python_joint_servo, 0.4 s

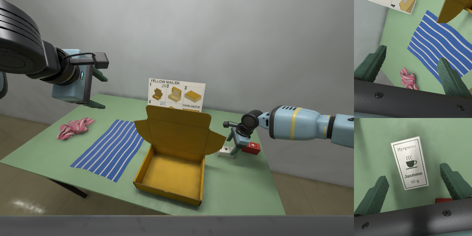R joints 101 47 -118 87 99 -56 -47, 494 -297 886, 2 15 -99, 99 -12 0, 81. L joints 123 57 -83 128 78 -90 -20, 442 238 1250, 64 0 -77, -77 0 -64, 80. Torso joints 505. Base. Head 0 42. Camera 113 0 1437, 74 0 -67, 0 -100 0
right.servo_j([1.758, 0.824, -2.061, 1.520, 1.726, -0.972, -0.826])
right.gripper.move(0.081)
left.servo_j([2.150, 1.003, -1.447, 2.233, 1.364, -1.564, -0.352])
left.gripper.move(0.080)
torso.move(0.505)
base.move(0.000, 0.000, 0.000)
head.move(0.000, 0.732)

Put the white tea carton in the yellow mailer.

right.servo_j([1.678, 0.761, -2.087, 1.451, 1.712, -0.883, -0.819])
right.gripper.move(0.075)
left.servo_j([2.149, 1.002, -1.448, 2.233, 1.363, -1.563, -0.352])
